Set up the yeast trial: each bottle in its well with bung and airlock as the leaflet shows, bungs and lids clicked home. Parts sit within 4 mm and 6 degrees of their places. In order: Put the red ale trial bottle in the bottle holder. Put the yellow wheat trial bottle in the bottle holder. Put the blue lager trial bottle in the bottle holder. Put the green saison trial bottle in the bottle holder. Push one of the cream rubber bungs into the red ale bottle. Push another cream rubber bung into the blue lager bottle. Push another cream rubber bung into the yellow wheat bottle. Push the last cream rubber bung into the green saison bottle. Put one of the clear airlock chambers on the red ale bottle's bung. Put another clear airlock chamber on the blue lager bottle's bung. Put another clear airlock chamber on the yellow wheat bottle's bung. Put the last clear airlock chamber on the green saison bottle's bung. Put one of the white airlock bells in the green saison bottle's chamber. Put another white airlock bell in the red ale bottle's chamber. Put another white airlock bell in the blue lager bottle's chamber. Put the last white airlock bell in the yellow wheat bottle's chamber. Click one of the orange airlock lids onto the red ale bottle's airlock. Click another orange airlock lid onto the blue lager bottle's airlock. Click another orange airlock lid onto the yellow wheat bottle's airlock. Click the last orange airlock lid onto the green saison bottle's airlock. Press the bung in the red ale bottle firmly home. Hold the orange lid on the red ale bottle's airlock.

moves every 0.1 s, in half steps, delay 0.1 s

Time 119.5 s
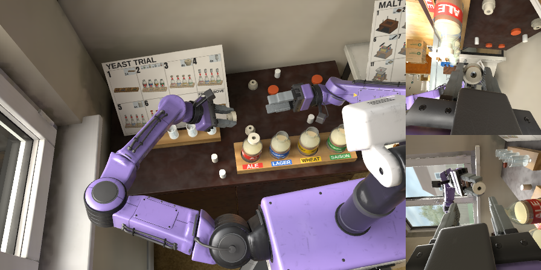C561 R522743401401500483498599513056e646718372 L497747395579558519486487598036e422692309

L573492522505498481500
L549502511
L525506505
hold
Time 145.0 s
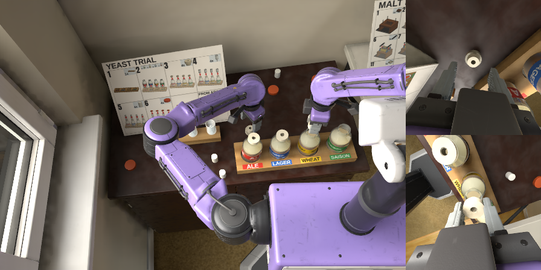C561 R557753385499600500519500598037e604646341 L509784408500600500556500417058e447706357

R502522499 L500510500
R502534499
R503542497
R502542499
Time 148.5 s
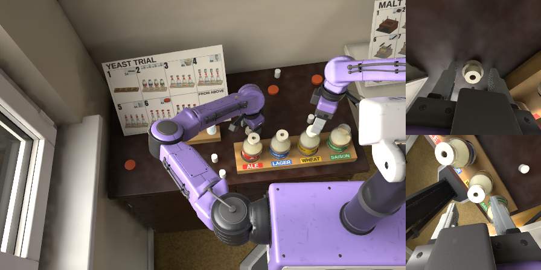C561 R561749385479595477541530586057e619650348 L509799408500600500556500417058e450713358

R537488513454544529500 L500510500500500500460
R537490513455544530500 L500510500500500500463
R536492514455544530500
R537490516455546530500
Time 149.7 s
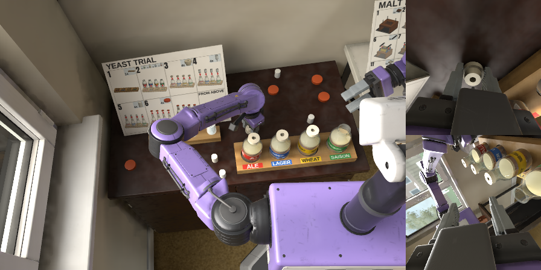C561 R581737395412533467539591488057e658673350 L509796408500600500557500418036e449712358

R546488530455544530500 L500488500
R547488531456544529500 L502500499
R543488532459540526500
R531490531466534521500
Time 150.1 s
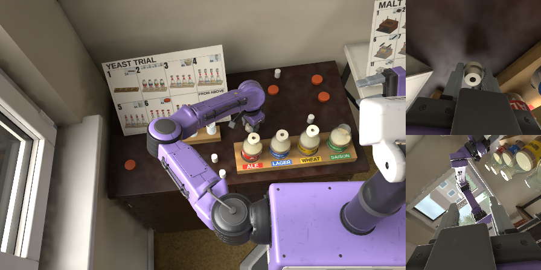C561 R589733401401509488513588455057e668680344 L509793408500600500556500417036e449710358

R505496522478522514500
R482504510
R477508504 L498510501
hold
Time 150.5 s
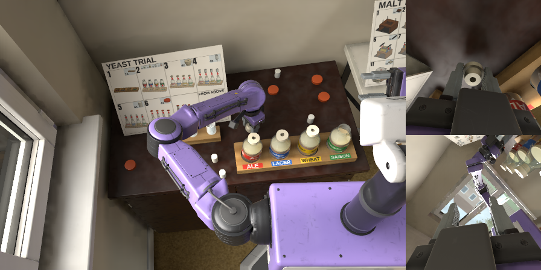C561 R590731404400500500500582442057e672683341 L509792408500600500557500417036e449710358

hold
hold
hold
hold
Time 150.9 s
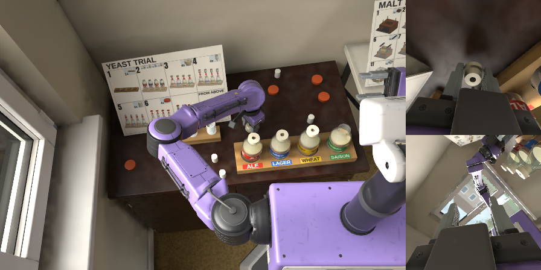C561 R589731404400500500500582442057e671683342 L509792408500600500557500417036e449710358

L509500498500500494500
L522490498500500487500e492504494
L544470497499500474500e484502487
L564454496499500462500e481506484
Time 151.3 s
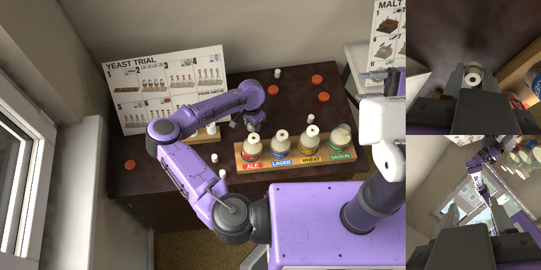C561 R589731405400500500500582442057e671683342 L513789407507600500556496417036e447710357

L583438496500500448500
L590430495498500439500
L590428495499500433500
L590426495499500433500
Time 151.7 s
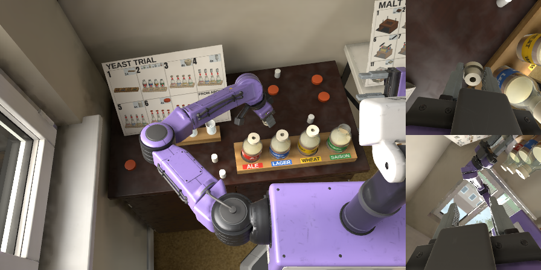C561 R589731404400500500500582443057e671683342 L527777407537593500553479418036e445710354

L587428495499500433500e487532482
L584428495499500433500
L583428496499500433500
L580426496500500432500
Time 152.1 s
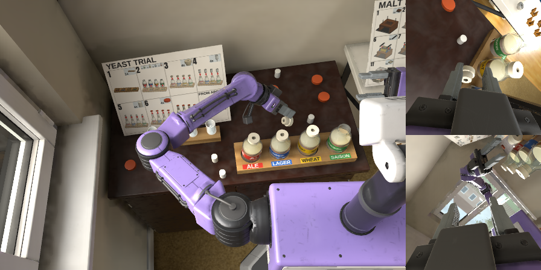C561 R589731404400500500500582443057e671683342 L545760406575566499537457418013e442716350

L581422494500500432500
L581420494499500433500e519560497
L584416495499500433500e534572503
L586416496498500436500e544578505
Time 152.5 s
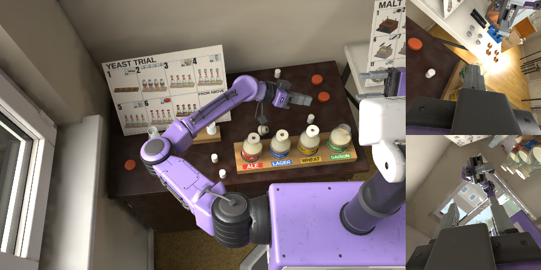C561 R589731404400500500500582443057e671683342 L560743405595530498516445418000e445726350

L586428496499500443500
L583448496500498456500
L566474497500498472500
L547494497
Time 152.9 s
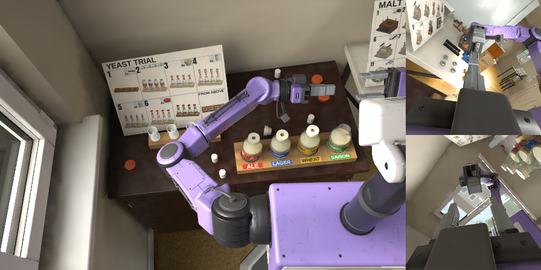C561 R589731405400500500500582442057e671683342 L573732404600503499501443418000e452735352

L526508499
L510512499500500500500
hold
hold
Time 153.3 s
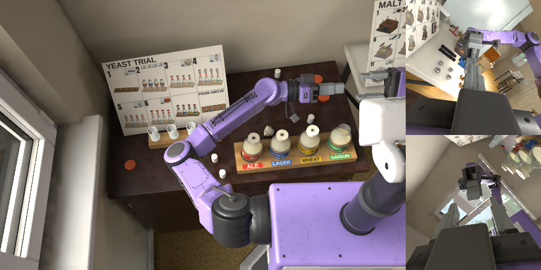C561 R589731405400500500500582443057e671683342 L578731404600500499499443418000e457737354

hold
L493514501494498502540
L481522503487494503540
L465534506471488506540
L451544507458484509514
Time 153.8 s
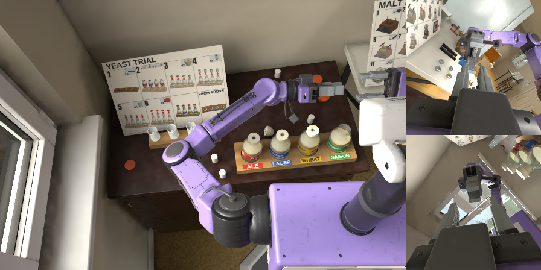C561 R589731405400500500500582443057e671683342 L577731404600501500501440420034e455737353

L442552509448482513500
L438556510443480514500
L438556510439478515500
L440554506439476515500e456450479
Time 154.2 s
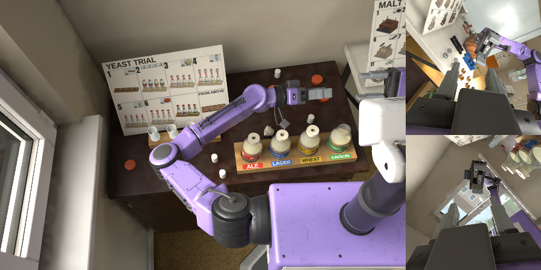C561 R589731404400500500500582443057e671683342 L567739406599510510514419443048e446731349

L441554508439476515500
L443554506439478515500
L443552506438478516500
L444552505438478516500
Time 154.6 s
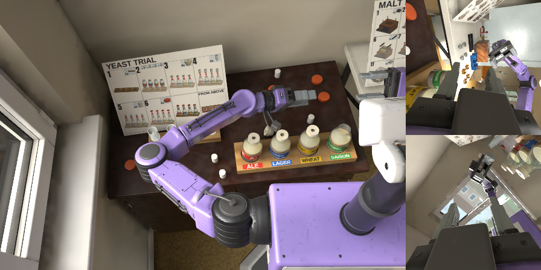C561 R589731404400500500500582443057e671683342 L556747407595524518527406481048e439721346

L444552505438476516500
L443552504439476515500
L443552504439476515500
L444552502439478515500e497464500
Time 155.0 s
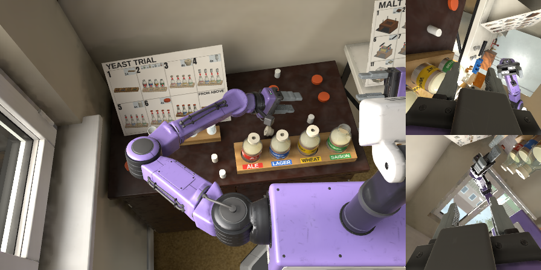C561 R589731404400500500500582443057e671683342 L545755408589541519536410524048e436710345

L444552502438478516500e500470503
L443552501438478516500
L443552501438476516500
L443550501439476515500
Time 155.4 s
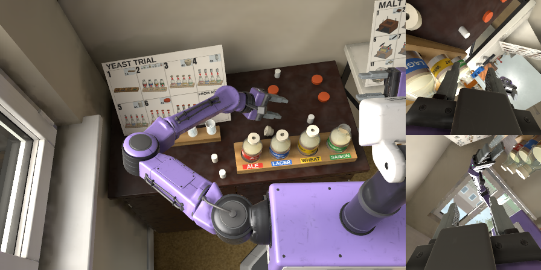C561 R589731405400500500500582443057e671683342 L533764408582557511537434566048e435703345

L440552501439476515500
L438552500439478515500
L435554500436478514500
L438556497439478515500
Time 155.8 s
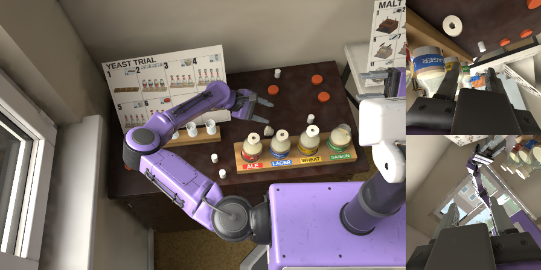C561 R589731404400500500500582443057e671683342 L522771409575566499529469590048e438700348

L452562496446480514500e522512526
L471566493458484512500
L495560494474490506500
L510546494
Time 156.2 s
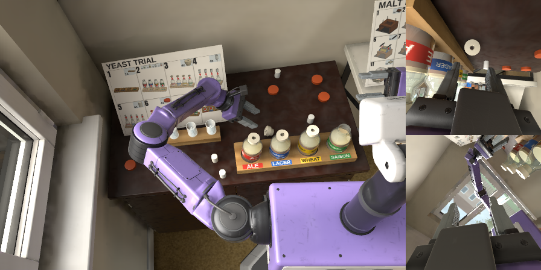C561 R589731404400500500500582443057e671683342 L514781408571569485519502598048e442702352

L513528497
hold
L502510499
hold
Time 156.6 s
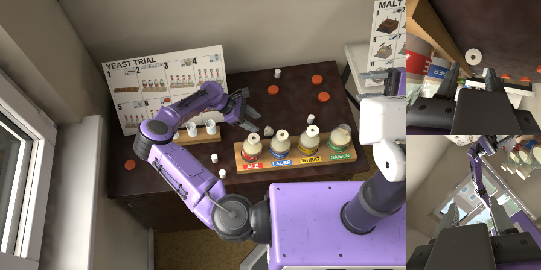C561 R589731405400500500500582443057e671683342 L516784407571569484517505598048e443703353

hold
L504518499498500501500
L510526497
L520540493
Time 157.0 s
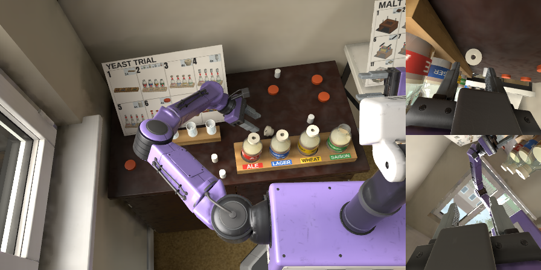C561 R589731404400500500500582443057e671683342 L516785407570569484517505598048e444704354

L528550492501500502500
L532552491
L530548493
L525538495500500500500
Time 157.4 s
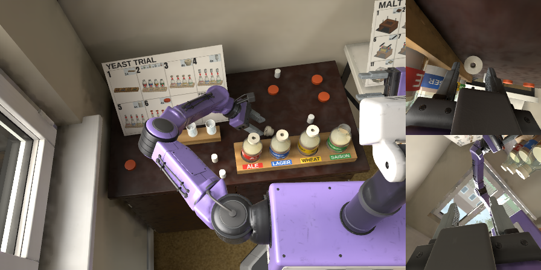C561 R589731405400500500500582443057e671683342 L521792406570570484518505598048e447707357

L517528496
L509520498
hold
hold
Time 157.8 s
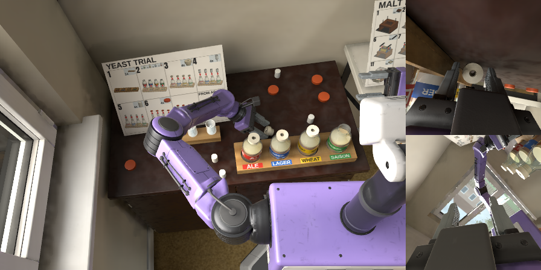C561 R589731405400500500500582443057e671683342 L524796405570570484518505598048e449708358

hold
L500508500500500500460
L500508500500500500460
L500510500500500500463
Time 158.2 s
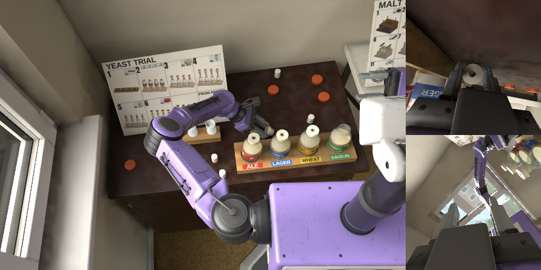C561 R589731405400500500500582443057e671683342 L524796405570570484518505598037e449708358

hold
L500506500
L500498500
L496486501
L493474501
L493470501
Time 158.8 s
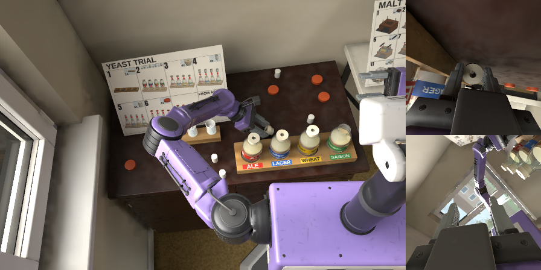C561 R589731405400500500500582443057e671683342 L524794405570570484518505598037e448707357

L494476500
L496488501e491492495
Le495502497
hold
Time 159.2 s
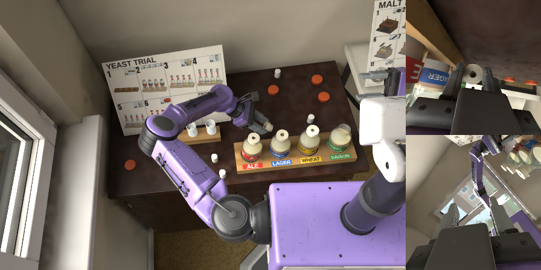C561 R589731404400500500500582443057e671683342 L523788405570570484517505598037e446703356

hold
hold
L511504501503504503500
L527496504508510506500
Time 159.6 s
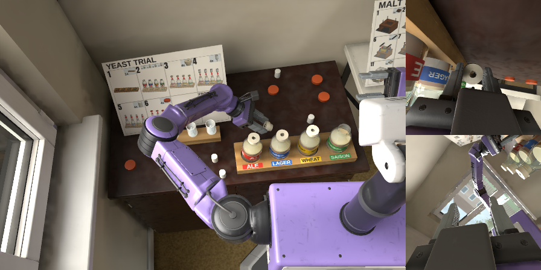C561 R589731404400500500500582443057e671683342 L523787405570570484518505598037e446704356

L550482507517520514500
L571470510526530522500
L588458515534540529500
R502510499 L594456515537546532500e593430542
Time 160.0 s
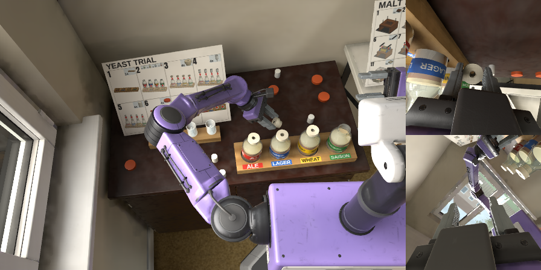C561 R589731405400500500500582443057e671683342 L535780407558580483535494593037e456695362

L591456512538548533500e598430533
L588456505541548533500e600428523
L583454496541546533500e600424510
L581452487540546532500
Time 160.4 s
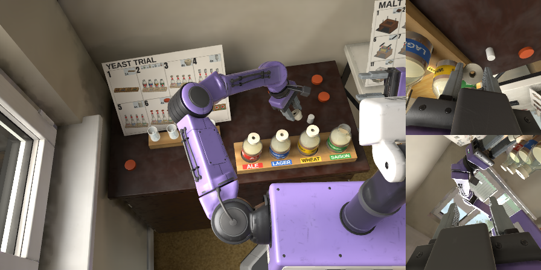C561 R589731405400500500500582442057e671683342 L549772409537592490561484578037e469685366

L577454477538548533500
L574452467538548533500
L570452456540548535500
L568450448540548532500e593428456
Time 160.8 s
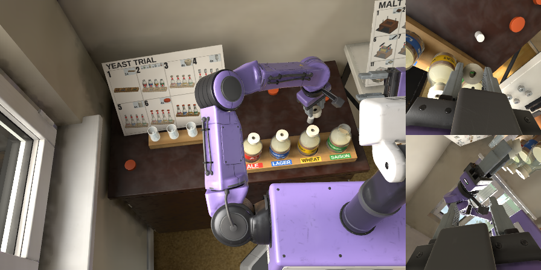C561 R589731405400500500500582442057e671683342 L564761404516599506585483551037e488671365

L569448439540548532500e590434445
L569450436537546532500e588442439
L565468438534540529500e586456441
L556492445526532522500
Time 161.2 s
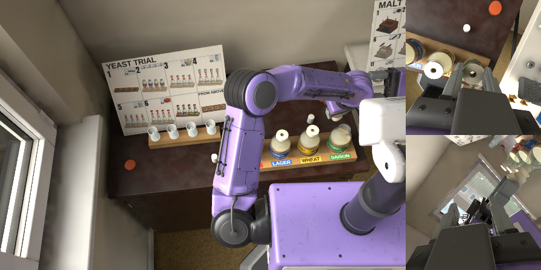C561 R589731404400500500500582443057e671683342 L577750394501596528598494519037e505658355

L536520465516518513500
L516534484
L503532497500502500500
hold
